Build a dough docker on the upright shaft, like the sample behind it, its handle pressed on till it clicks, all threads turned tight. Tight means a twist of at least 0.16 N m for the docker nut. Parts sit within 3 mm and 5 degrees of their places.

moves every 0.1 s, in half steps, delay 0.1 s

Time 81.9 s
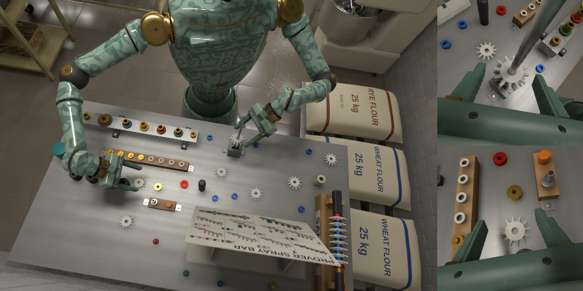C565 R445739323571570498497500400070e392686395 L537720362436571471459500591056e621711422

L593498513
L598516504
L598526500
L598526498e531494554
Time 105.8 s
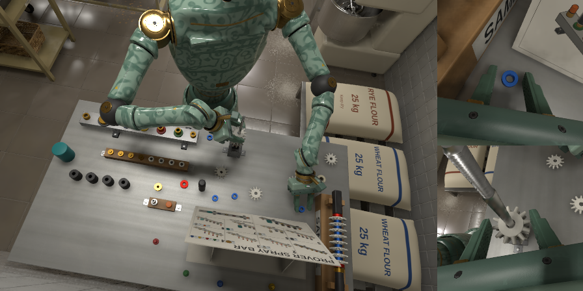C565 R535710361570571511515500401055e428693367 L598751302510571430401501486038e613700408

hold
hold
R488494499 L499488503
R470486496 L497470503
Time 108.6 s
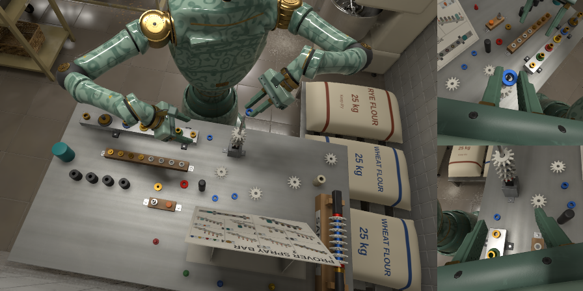C565 R491698355570571510515499401070e395679389 L535675361436571470458500591021e627665412

L498500501
hold
hold
R514508492500502500500
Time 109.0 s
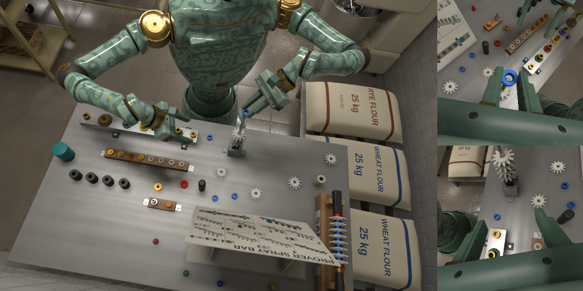C565 R491698355570571510515499401070e395679389 L533676361436571471459500591021e626665410

R531518482500506500500
R554528469500510500500
R571538462500512500500
R579542456500512500500
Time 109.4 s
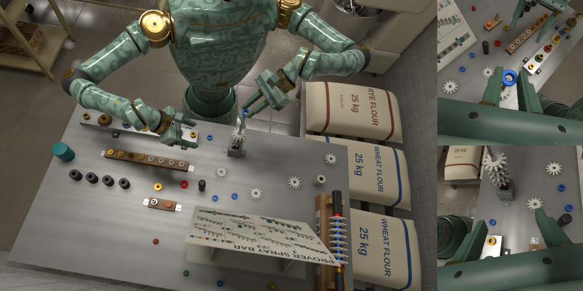C565 R497701351570571508512500401070e400683384 L533676361436571471459500591021e626665410

R581544455500514500500
R580544453498514501500
R580544453498514501500 L501500502
R580544453497514499500 L501508502
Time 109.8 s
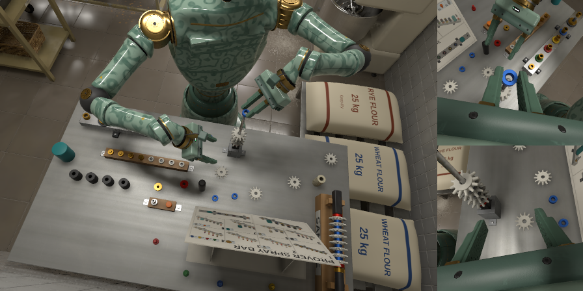C565 R512710342571571503504501400070e414690373 L533676361436571471459500591021e626665410

R583544454497516499500 L502518504
R582546453498516501500 L501526502
R580544453498514501500 L501536502
R580544453497514499500 L500562500
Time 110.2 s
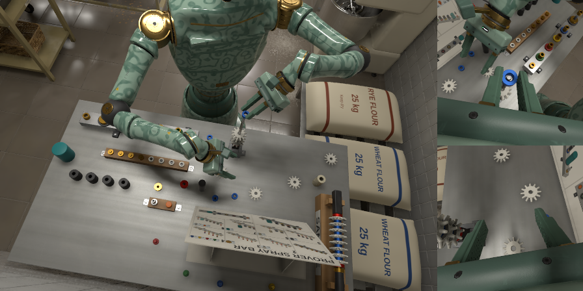C565 R532721330570571495492500400070e431696367 L534679361436571471459500591021e626667411

R580546453497516499500 L500584500
R576550455498514501500 L501596502
R568550461498512501500 L501594502
R545546473497510499500 L501576502
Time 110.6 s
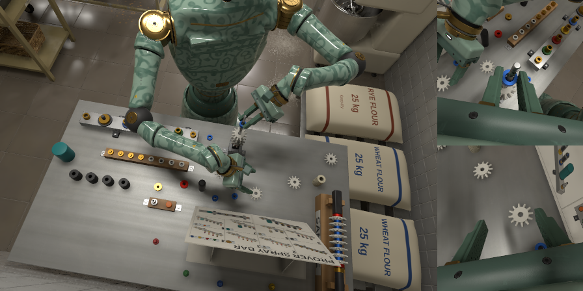C565 R548730322570571488483500401070e449700364 L534694361436571471459500591021e628677413

R522538486 L501552502
R506522495 L499526503
hold
hold
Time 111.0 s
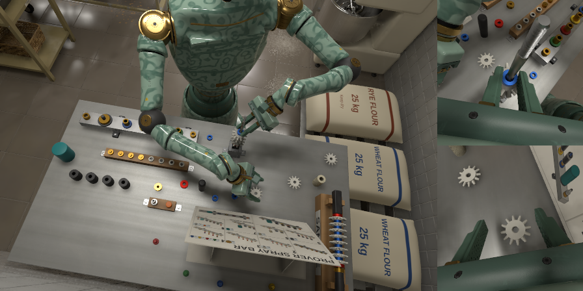C565 R556739316569571484478500402070e457703364 L534709361435571471459500591021e628684415

hold
L500498500500500500517
hold
hold
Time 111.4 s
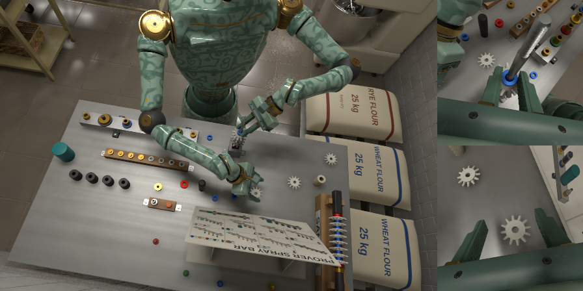C565 R556739316569571484478499402070e457703365 L534709361436571471459500591037e628684415

hold
R500502500 L502498504
R500514500 L515492509e515488513
R501528502 L536482517
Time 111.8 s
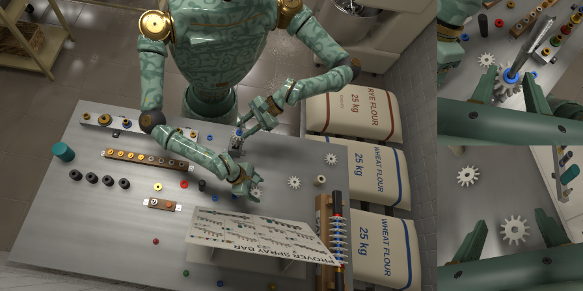C565 R556740316569571484478499402070e457703365 L534708361436571471459500591038e629684415

R499536503 L562474527
R499538503 L582470538
R501532502 L591472543
R499526503 L595476545
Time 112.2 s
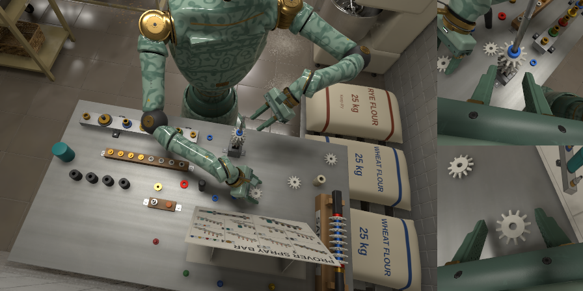C565 R556748316569571484478499402070e458706366 L549703368436571471459500591038e638680425

R499514503 L597480545
L591480543499500498500
R500500500 L572484534
L550490524
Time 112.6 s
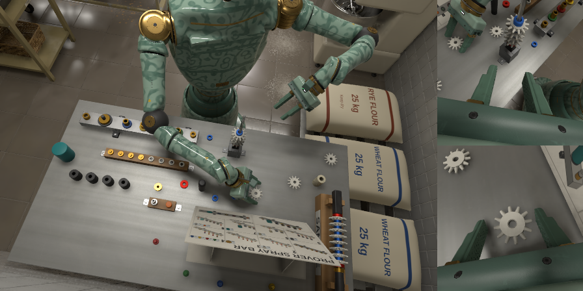C565 R556750317569570484478499402070e459708367 L566699376436571470458501591038e648677445

L525496513
hold
hold
hold
hold
